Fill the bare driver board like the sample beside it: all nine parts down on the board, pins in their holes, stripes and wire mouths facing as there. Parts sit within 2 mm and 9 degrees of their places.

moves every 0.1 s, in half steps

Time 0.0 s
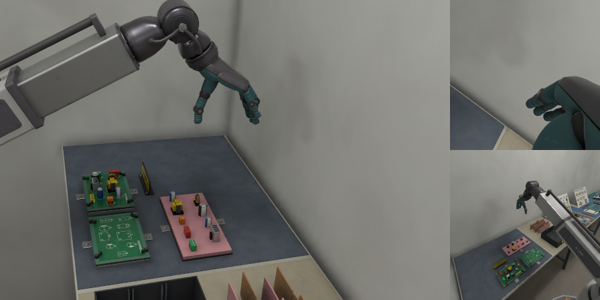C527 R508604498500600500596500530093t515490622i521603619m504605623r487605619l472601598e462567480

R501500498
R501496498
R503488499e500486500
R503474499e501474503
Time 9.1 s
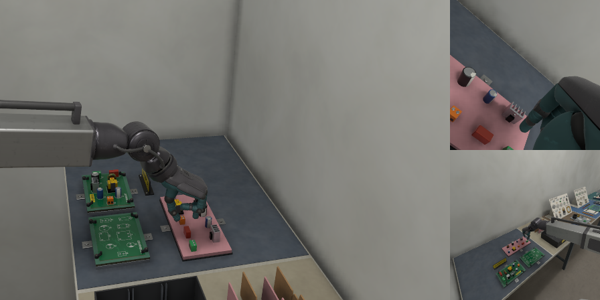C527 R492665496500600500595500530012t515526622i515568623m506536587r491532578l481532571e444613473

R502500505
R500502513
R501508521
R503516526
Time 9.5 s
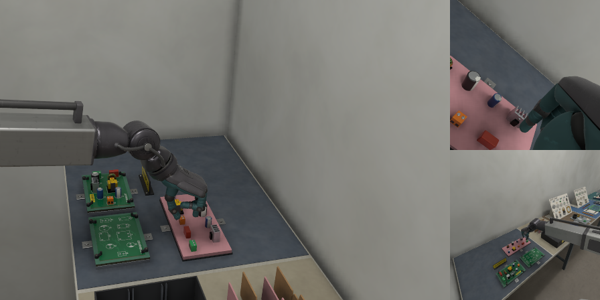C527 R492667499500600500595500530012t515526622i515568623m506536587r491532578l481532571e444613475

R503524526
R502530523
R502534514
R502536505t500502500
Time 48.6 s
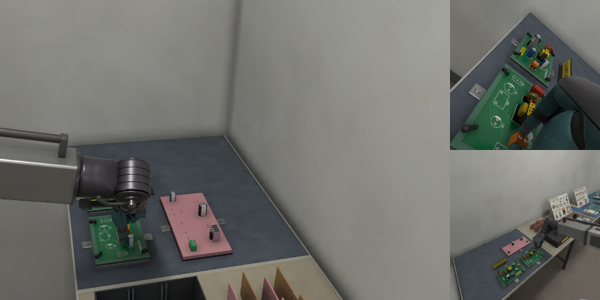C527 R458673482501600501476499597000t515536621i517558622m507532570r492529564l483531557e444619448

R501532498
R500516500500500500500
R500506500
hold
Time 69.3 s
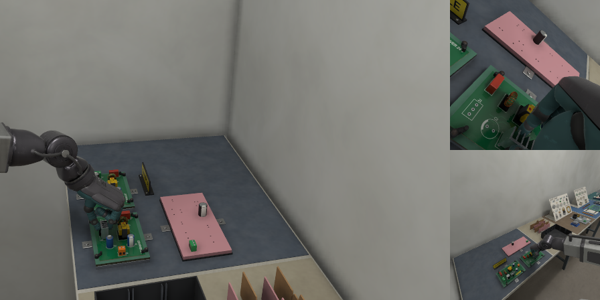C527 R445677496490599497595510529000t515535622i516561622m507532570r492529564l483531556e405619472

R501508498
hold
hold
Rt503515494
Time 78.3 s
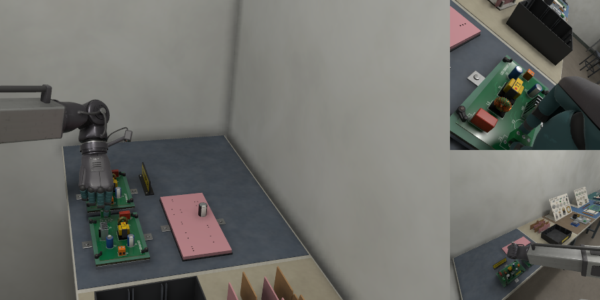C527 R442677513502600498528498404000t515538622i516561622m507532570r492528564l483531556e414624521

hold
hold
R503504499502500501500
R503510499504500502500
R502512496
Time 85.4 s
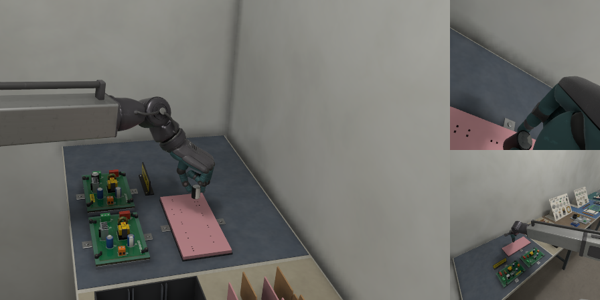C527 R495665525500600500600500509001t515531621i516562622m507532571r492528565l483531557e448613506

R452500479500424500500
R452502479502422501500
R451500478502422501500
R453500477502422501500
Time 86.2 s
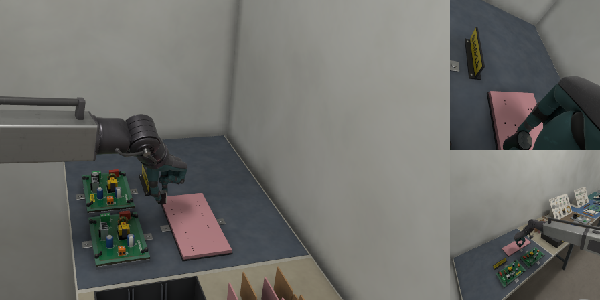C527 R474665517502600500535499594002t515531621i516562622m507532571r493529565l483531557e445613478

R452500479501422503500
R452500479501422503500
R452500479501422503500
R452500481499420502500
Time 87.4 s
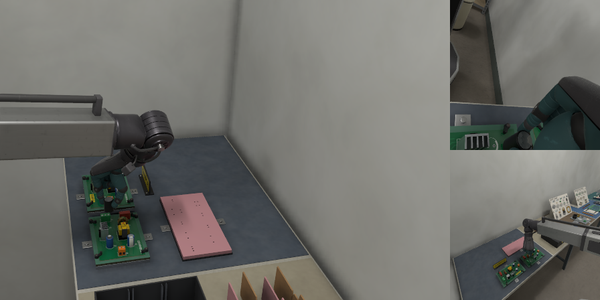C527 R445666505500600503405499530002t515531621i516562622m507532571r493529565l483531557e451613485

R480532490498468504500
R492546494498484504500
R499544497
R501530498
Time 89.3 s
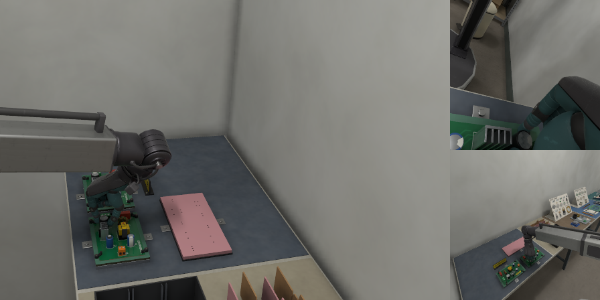C527 R443678504498600502402498520002t515530621i516562622m507532571r493529565l483531557e451624489

Rt499500500i500499500r500501500
Rt500499500i500501500r500501500
Rr500500499
Rt500499500i500501500r500499500
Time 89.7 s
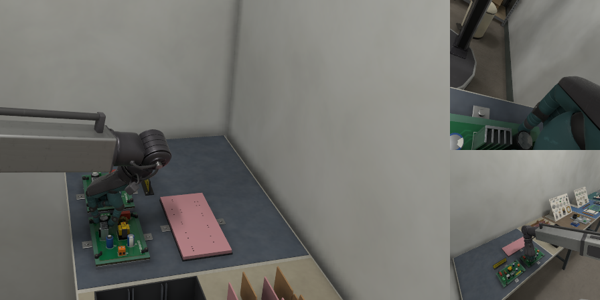C527 R443678504498600502402498520005t515528621i516564622m507532571r493529565l483531557e451624489

Ri500501500
Rt500495500i499505501m500500501l500500501
Rt500495500i499507500m500500506r499500504l500499505
Rm499502510r499502509l499501509
Rt500499500i500503500m499501508l500501506
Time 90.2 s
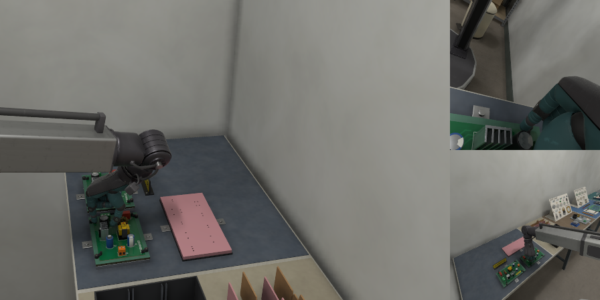C527 R443678504498600502402498520013t515524621i515570623m507533578r492530572l482531563e451624489

Rt500501500r499502506l500501503
Rm500501503l500501502
Rm500501503r500501503l500501506
Rm500501503
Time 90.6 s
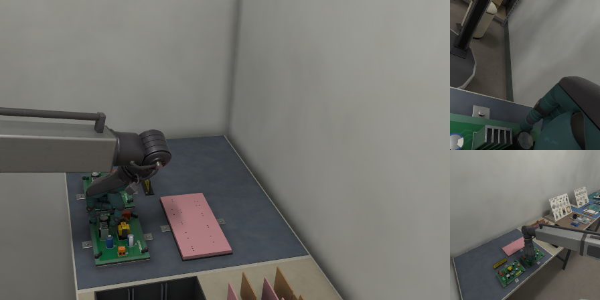C527 R443678504498600502402498520013t515525622i515571623m506534582r491531577l482532568e451624489

Rm500501503r500500502
Rm500501503
Rm500501503
R501492498m500501502
R501476498m500501501
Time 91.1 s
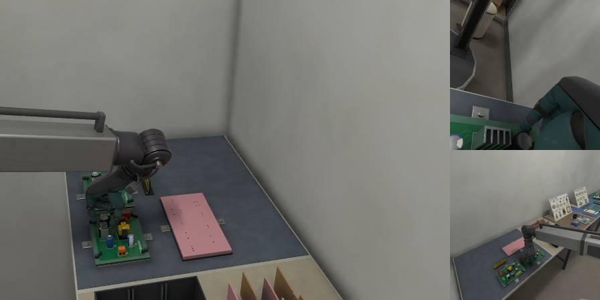C527 R443677504498600502402498520013t515525622i515571623m506535586r491531579l482532570e450624489

R504452497501504498500
R507430495501512498500
R513420491500528500500t500495500i500504500
R523416485499548502500t500492500i500508500
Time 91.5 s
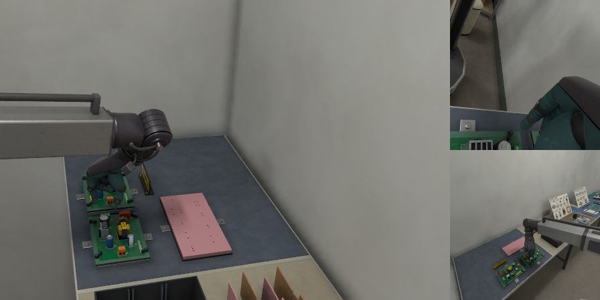C527 R445663503499600502406499533017t515522622i515573623m506536587r491531579l482532570e451613485

R531416482500564500500t500491500i500508500
R536420477500574500500
R536438477500576500500
R536464476500578500500
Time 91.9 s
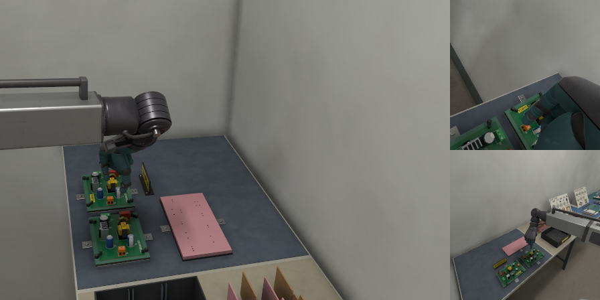C527 R452648499500600501435499576027t515515622i515579623m506536587r491531579l482532570e450599471

R536484476500578500500
R536494476500578500500
R536500477498576499500
R536502477498576499500
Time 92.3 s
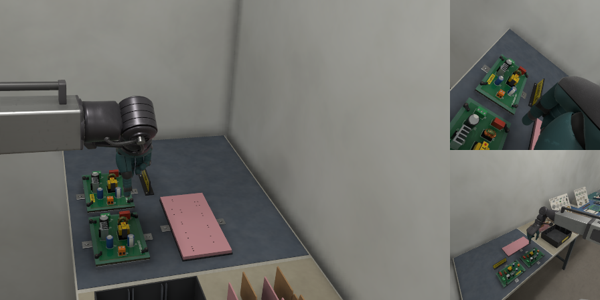C527 R459646494500600500485500599027t515515622i515579623m506536587r491531579l482532570e444597459

R536502477499576497500
R535502479499572497500
R529502481501560498500
R522502486501542498500
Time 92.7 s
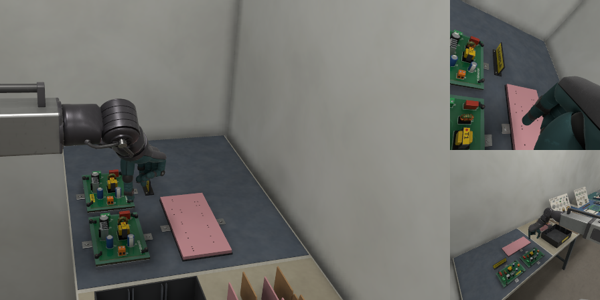C527 R465647490500600501532499595027t515515622i515579623m506536587r491531579l482532570e437596454

R512502493498524499500
R506502496498510499500
hold
hold
R500500500
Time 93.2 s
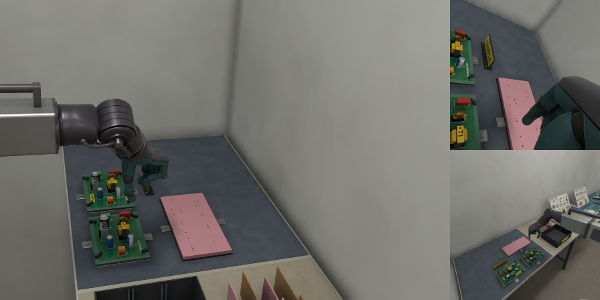C527 R466647490500600500539500592027t515515622i515579623m506536587r491531579l482532570e436597454

hold
hold
hold
R500500500
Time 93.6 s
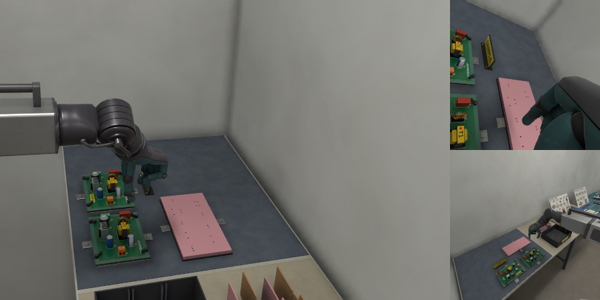C527 R466647490500600500539500592027t515515622i515579623m506536587r491531579l482532570e435597454

hold
hold
hold
hold
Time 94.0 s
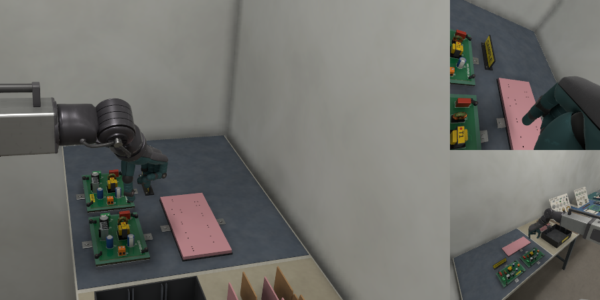C527 R466647490500600500539500592027t515515622i515579623m506536587r491531579l482532570e435597454

done
